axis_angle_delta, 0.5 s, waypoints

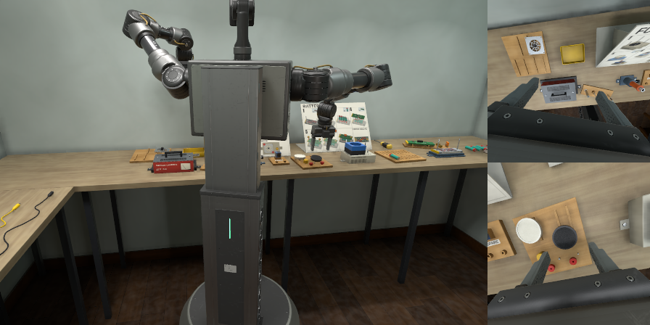R 493 -330 886, 15 6 -99, 34 -94 -1, 75. L 456 378 1139, 0 0 -100, 0 -100 0, 110. Base. Camera -1105 -223 1356, 93 17 -34, 19 -98 0

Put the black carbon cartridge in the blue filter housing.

right position: 1.5 1.3 -5.1; rotation: 0.60 -0.79 0.10 0.6
left position: 0.0 0.0 0.0
